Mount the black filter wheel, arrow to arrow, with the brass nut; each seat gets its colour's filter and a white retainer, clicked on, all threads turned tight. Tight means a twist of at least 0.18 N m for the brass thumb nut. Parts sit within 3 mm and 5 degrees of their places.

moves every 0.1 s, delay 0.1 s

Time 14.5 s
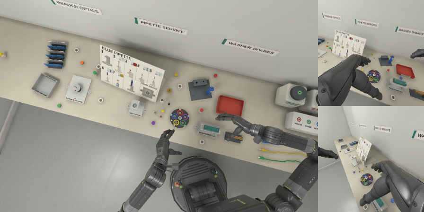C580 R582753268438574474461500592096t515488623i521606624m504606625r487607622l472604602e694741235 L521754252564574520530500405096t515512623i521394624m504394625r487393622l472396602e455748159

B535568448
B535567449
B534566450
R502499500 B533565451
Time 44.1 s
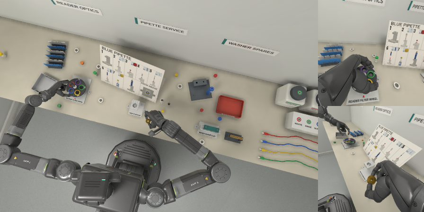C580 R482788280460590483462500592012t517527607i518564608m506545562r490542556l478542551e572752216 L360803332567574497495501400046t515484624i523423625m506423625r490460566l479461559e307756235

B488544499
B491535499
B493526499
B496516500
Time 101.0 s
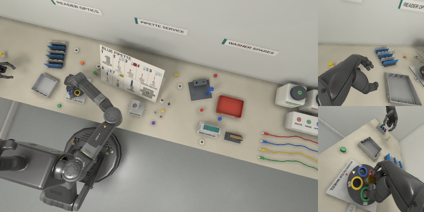C580 R360823343500600500403500525014t513527606i519568607m506545562r490542556l478542551e438771285 L265804361567574496493501400046t515484624i523423625m506423625r490460566l479461559e210756265

R500499498500497500500t502495500i498504500m500499506r500499504
Rt503497500m500501507r500497504l501498506
Rt503500500i499501500m500500506r500499505l500499503
R501499499m500500506
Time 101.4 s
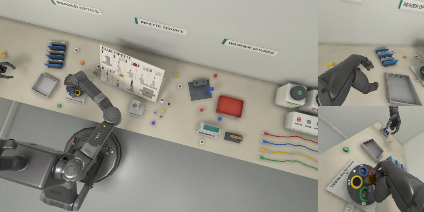C580 R360823343500600500402500521020t515522606i517571607m506544568r490541560l478541554e437772285 L265803362567574496493501400046t515484624i523423625m506423625r490460566l479461559e210756265

Rt502505500i501495500r500500505l500499504
Rl501499504
hold
Ri500498500
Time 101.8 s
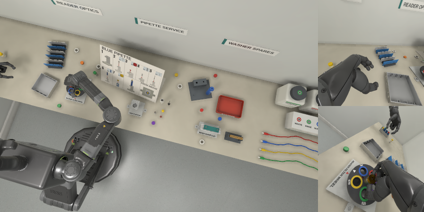C580 R360823343500600500402500521015t517526606i517568607m506544574r490540565l478539559e437772285 L265804362567574496493500400046t515484624i523423625m506423625r490460566l479461559e210756265

Rt500501500i499501500
Rt500502500
Rt500507497i501490496m500500499r500500499l500500499
R501499499t502518492i504480490m500500497r500500497l500500497
Rt503525486i506474484l501500497
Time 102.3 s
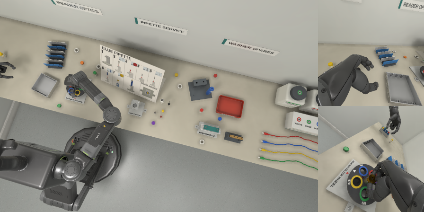C580 R360823343500600500402500521011t517529606i517567607m506544573r490540565l479539559e437772285 L265804362567574496493501400046t515484624i523423625m506423625r490460566l479461559e210756265

Ri505476485m500500497r500500497
R502498498t503526486i505475485m500500497r500500497l501501497
Rm500500497
Rt503525486m500500497r500500497
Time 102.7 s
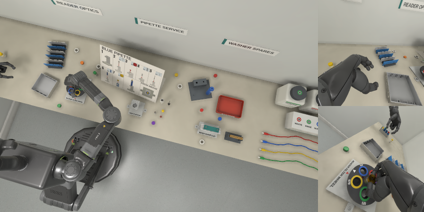C580 R360823343500600500402500521009t517531606i518565607m506544569r490540562l479539555e438772285 L265804362567574496493500400046t515484624i523423625m506423625r490460566l479461559e210756265

Rm500500497r500500497l500500498
hold
R501499498500501500500m500500497r500501497l500500498
R501499498500503500500
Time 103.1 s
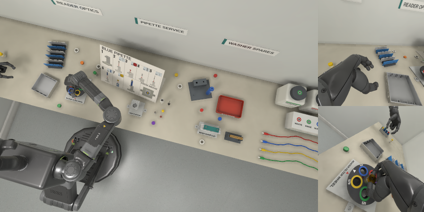C580 R360823343500600500402500521009t517531606i518566607m506544566r490540559l479540553e438772285 L265804362567574496493501400046t515484624i523423625m506423625r490460566l479461559e210756265

R501498498500506500500
R501498498500510500500i506474483m500501498r499501499l500501499
R501499499500513500500
R502499499500515500500e507491497
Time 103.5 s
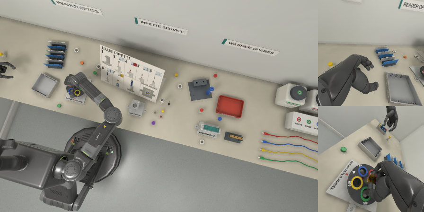C580 R360823343500600500405500533009t515531606i518566607m506545563r490541557l479541551e439771284 L265804362567574496493500400046t515484624i523423625m506423625r490460566l479461559e210756265

R502498499500516500500i506474484r500502499l500501499
R502498499500516500500
R502498500501516500500
R503498500501512500500
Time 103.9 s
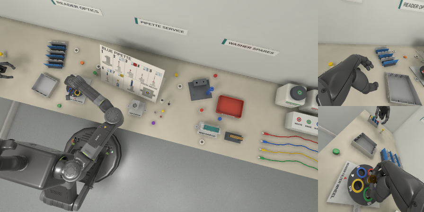C580 R360823343500600499414500551009t512531606i518565607m506545563r490543556l478542551e442768283 L264804361567574496493501400046t515484624i523423625m506423625r490460566l479461559e210756265

R501499499500499500500t510525485
hold
hold
hold
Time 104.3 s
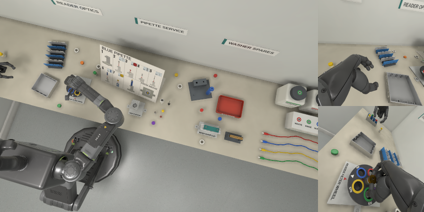C580 R360823343500600499413500549009t512531606i518565607m506545563r490543556l478542551e442768283 L265804362567574496493500400046t515484624i523423625m506423625r490460566l479461559e210756265

hold
R501499499500496500500t510523487i505477487
R501499499500491500500t505511495i502488495
R501498499500491500500t499500500i500499500
R501496499t499499500i500501500
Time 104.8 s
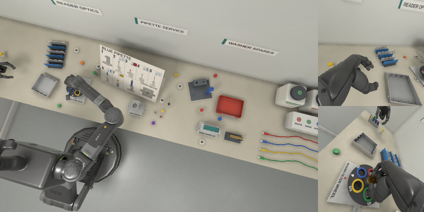C580 R360823343500600499410501544010t513530606i518565607m506545563r490543556l478542551e441769283 L265804362567574496493500400046t515484624i523423625m506423625r490460566l479461559e210756265

R501491499t499498500i500501500
R499486498t500498500i500501500
R492487492500502501500t499496499i500502499
R484493484499504501500t501491501i499507499m500499505r500498504l500499504
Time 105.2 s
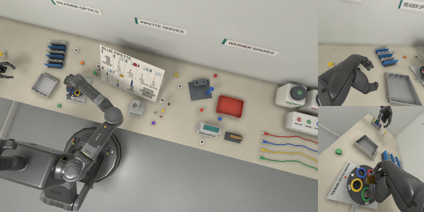C580 R360820343500600499409501541013t512528606i518568608m506545563r490543556l478542551e441768284 L265804362567574496493501400046t515484624i523423625m506423625r490460566l479461559e210756265

R479498480497509502500t503492501i499506500m500499506r500499504l500499503
R479499481495515503500t504495500m500500506r500498507l501498506e497494503
R481499483493519505500m500500506r500500504l500499503e498494502
R483499484493520506500m500500505r500500504
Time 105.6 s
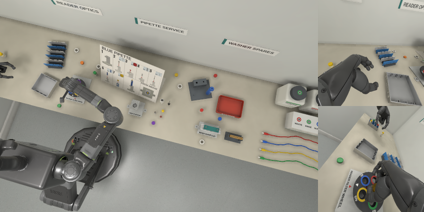C580 R353819336498600496414500551024t514520607i517574607m506544568r490542560l478540554e440766284 L265804361567574496493500400046t515484624i523423625m506423625r490460566l479461559e210756265

R485499486493519506500t501500500m500499504r500500502l500500502
R486500486494519506500r500500502
R487500487494520507500m500500501
R487500487495520507500m500500501r500499501l501500502
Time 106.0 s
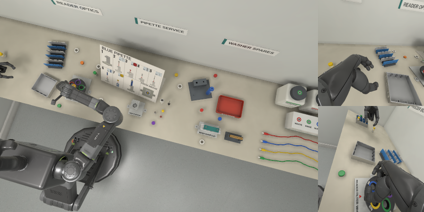C580 R346819331488599488430500571024t516520606i517574608m506543573r490541564l478540558e440766284 L265803361567574496493501400046t515484624i523423625m506423625r490460566l479461559e210756265

R488500487495520508500r500499501
R488501486495520508500
R489501487496520508500r500500501
R488502487497519508500
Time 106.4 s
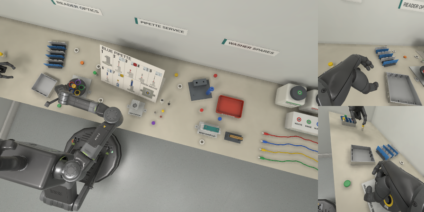C580 R341819326475596486451500587024t516520606i517574608m506543574r490540565l479539559e440770284 L265804361567574496493501400046t515484624i523423625m506423625r490460566l479461559e210756265

R488502487497519508500
R488503486497520508500e491521499
R488504486498520508500e489523499
R487505486499520509500e487526498
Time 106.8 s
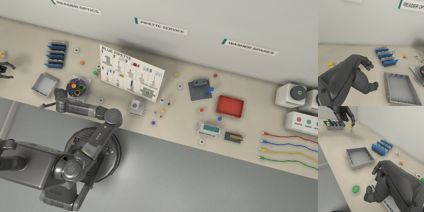C580 R335820321462592491475500597024t516520606i517574608m506543574r490540566l479539560e438778283 L265803361567574496493501400046t515484624i523423625m506423625r490460566l479461559e210756265

R487507485500519509500
R487509485500519509500
R489514487500518508500
R491516489501517507500
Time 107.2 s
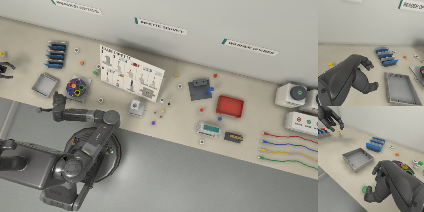C580 R329823315449586503504499600024t516520606i517574608m506543574r490540566l479539560e431793280 L265803361567574496493501400046t515484624i523423625m506423625r490460566l479461559e210756265

R495517492501514506500
R498517495501511505500e490520492
R500516498
R500513499
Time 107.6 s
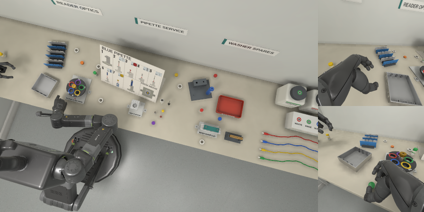C580 R327829313445582512521500598024t516520606i517574608m506543574r490540566l479539560e427800277 L265803361567574496493501400046t515484624i523423625m506423625r490460566l479461559e210756265

R501507500
hold
hold
hold
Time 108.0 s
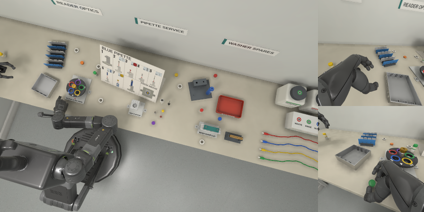C580 R327833313444582513522499597024t516520606i517574608m506543574r490540566l479539560e427802276 L265803361567574496493501400046t515484624i523423625m506423625r490460566l479461559e210756265

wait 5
R502505500t501504500i501495500
R503510500501500500500
R503514500i500495500
R501512500t500503500i500495500
R501509501i500495500
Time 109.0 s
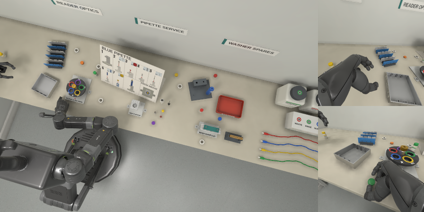C580 R327836313444582514522499597018t517523606i517569608m506543574r490540566l479539560e428804275 L265803361567574496493501400046t515484624i523423625m506423625r490460566l479461559e210756265

R501506500t500503500i500495500
Rt501503500i501495500
Rt501503500i501495500
Rt500499500i500499500
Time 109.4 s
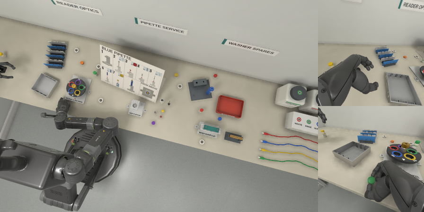C580 R328839314444582514522499597012t517526607i518564608m506543574r490540566l479539560e428805273 L265803361567574496493501400046t515484624i523423625m506423625r490460566l479461559e210756265

Rt499501499i500498499m500500499r500500499l500500499
Rt500504498i501496497m500500497r500500497l500500497
Rt500506498i501495497
Rm500500497r500500497
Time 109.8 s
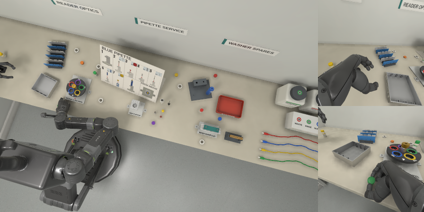C580 R328839314444582514522499597012t517527606i518563608m506543573r490540565l479540559e428805273 L265803361567574496493501400046t515484624i523423625m506423625r490460566l479461559e210756265

R501495500t500506498i501493498m500500497r500500497l501501498
R500487500m500500497l501501498e499492507
R501473500500499500500i501492497m500500497r500500497l501501498e500486511
R502459500500498500500m500500497r500500497l500500498e501479515
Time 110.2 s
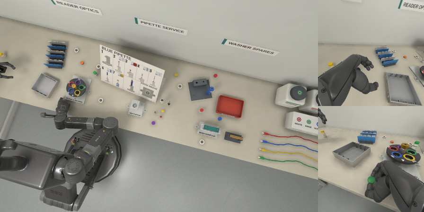C580 R328837314444582514523499597010t517528607i518564608m506543569r490540561l479540555e428804274 L265803361567574496493501400046t515484624i523423625m506423625r490460566l479461559e210756265

R508450505500497500500e507473515
R515448510500495500500m500500497r500501497l500500498e516467513
R526453518500494500500e527465505
R536464524500493500500e536468495
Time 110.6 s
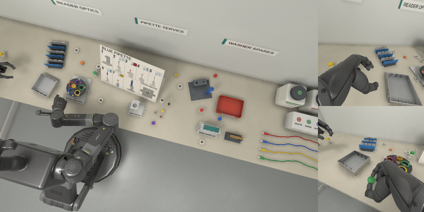C580 R331818316444582511517499598010t517528607i518563608m506544565r490541558l479541553e434791280 L264804361567574496493501400046t515484624i523423625m506423625r490460566l479461559e210756265

R544476530500494500500m500501498r499501499l500501499e540472486
R548487533500494500500e540476481
R549495534500493501500e536480479
R549501534500493500500m500501499r500501499l500501499e530484479
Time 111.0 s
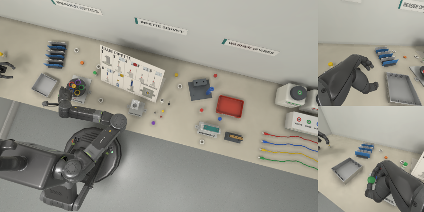C580 R347810328443582506509499600011t517528607i518563608m506544563r490542557l478541552e449781273 L265803361567574496493501400046t515484624i523423625m506423625r490460566l479461559e210756265

R547506532500494500500e523488482
R542511529501495500500e516491486
R532519521
R520523512500498500500
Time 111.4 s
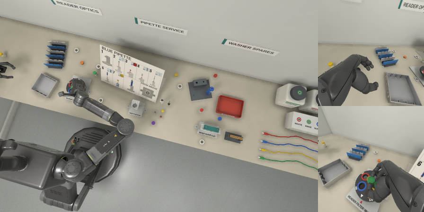C580 R363812339443582502502499600011t517528607i518563608m506545562r490543556l478542551e456778268 L265803361567574496493501400046t515484624i523423625m506423625r490460566l479461559e210756265

R510524505
R503518501500499500500
R500511499
hold
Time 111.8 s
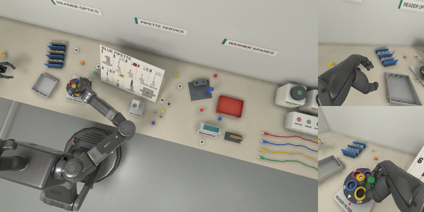C580 R368821343443582500499499600011t517528607i518563608m506545562r490543556l478542551e456781266 L265804361567574496493501400046t515484624i523423625m506423625r490460566l479461559e210756265

hold
hold
hold
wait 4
R502503500
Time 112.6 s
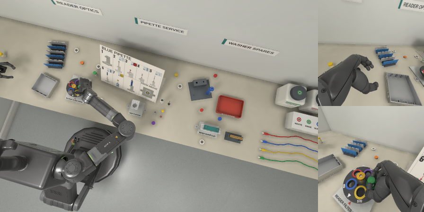C580 R368822343443582501499499600011t517528607i518563608m506545562r490543556l478542551e456781266 L265803361567574496493501400046t515484624i523423625m506423625r490460566l479461559e210756265

R502507500
R502511500
R501510499
R501508499
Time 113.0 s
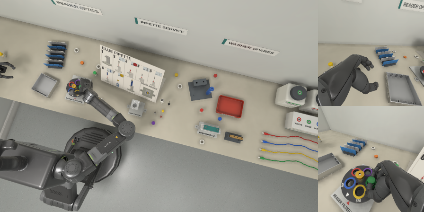C580 R368825343443582500499499600011t517528607i518563608m506545562r490543556l478542551e456782266 L265803361567574496493501400046t515484624i523423625m506423625r490460566l479461559e210756265

R501505499
hold
hold
hold
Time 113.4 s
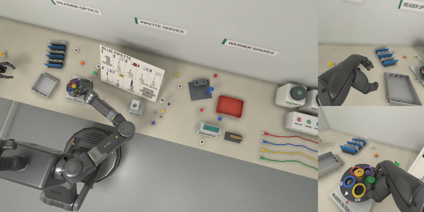C580 R368827343443582501499499600011t518528607i518564608m506545562r490543556l478542551e456784266 L265803361567574496493501400046t515484624i523423625m506423625r490460566l479461559e210756265

hold
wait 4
R501499499500501500500t499503498i501496498 L501492499
R501499499500502500500t500501500i500499500 L501483499
R501499499501503500500t500499500i500501500 L501468499500498500500
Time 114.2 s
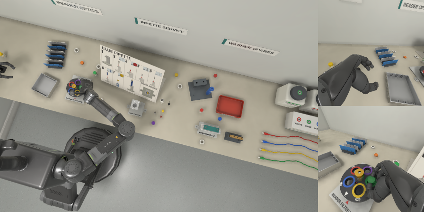C580 R368827343443582501500499600011t518528607i518564608m506545562r490543556l478542551e456784266 L265802361567574496493501400046t515484624i523423625m506423625r490460566l479461559e210756265

R500499499501503500500t500498500i500502500 L502458498500495500500
R500498499t500497500i500502500 L505449497500492500500
R500495499t499496500i499503500 L510448495500491500500
R501489500t499492499i499508499m500499504r500498502l500499501 L520451493500490500500
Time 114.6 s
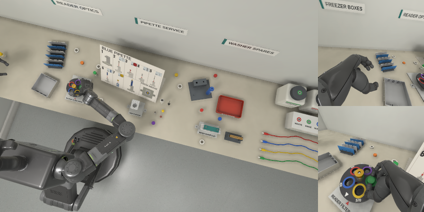C580 R368827343443582503503499600015t518526607i518566609m506545562r490543556l478542551e455785265 L266786361567574501501500400046t515484624i523423625m506423625r490460566l479461559e209755262

R501483500t498490500i499511499m500499506r500498506l501498505e502489503 L529458491500490500500
R501476500t499493500r500500505l501497505e503486504 L536471489500491500500
R501471499500501501500t499497500m500500506r500499504l500499504e504484504 L538483488500492500500
R501460499500501502500i500501500m500500505r500500502l500500503 L535493489500494500500
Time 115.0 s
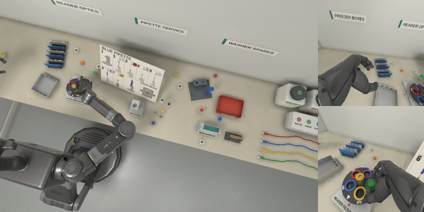C580 R368820343443582503503498600029t516516607i516577608m506544568r490541561l479540555e456781266 L277772358566575509513501401046t515484624i523423625m506423625r490460566l479461559e209754262

R503450498500502503500m500499505r500500502 L529496492500496499500
R508444494500503504500r500500502 L520498494
R515446489500504505500r500500502l500500501 L514499496
R524455482500504505500m500500501r500500502 L508499497
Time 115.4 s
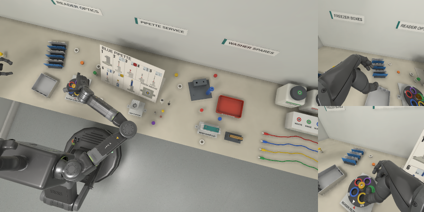C580 R370801342440580505507499600029t516517607i516577608m506543574r490541563l478540558e459774266 L286771356566574513518500402046t515484624i523423625m506423625r490460566l479461559e210755266

R533464477500504505500r500500502e524483468
R537478474500503505500l501499501e525486461
R537488475500502504500
R531496478
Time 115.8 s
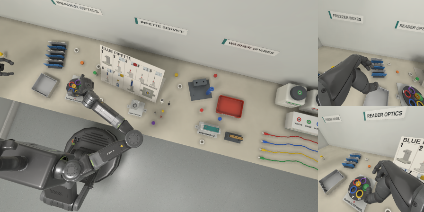C580 R382789334435576509512499599029t516517607i516577608m506543574r490541565l478540559e468767255 L288771355566574513518500402046t515484624i523423625m506423625r490460566l479461559e210755267

R526498483500501502500
R518499487
R512500492
R506500495
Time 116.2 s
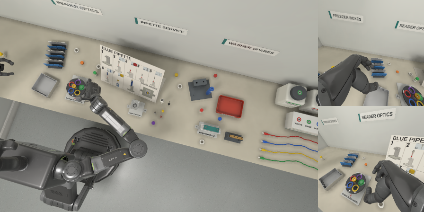C580 R391788328433574510514499599029t516517607i516577608m506543574r490540566l479539559e474766243 L288771355566574513518500402046t515484624i523423625m506423625r490460566l479461559e210755267

hold
hold
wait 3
R500499501 L500500500
hold
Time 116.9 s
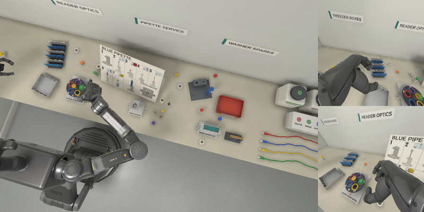C580 R392789327433574509513500599029t516517607i516577608m506543574r490540566l479539559e474766241 L288771355566574513518500402046t515484624i523423625m506423625r490460566l479461559e210755267

hold
hold
R501500499
B500496499
B501489497
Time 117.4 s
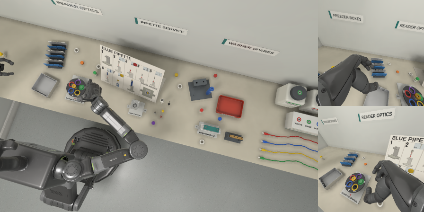C580 R392789327434574509513500599029t516517607i516577608m506543574r490540566l479539559e475766241 L288771356566574512518500402046t515484624i523423625m506423625r490460566l479461559e211755267

B502480494
L505498498500500501500 B502472491
B502464488
B503457486
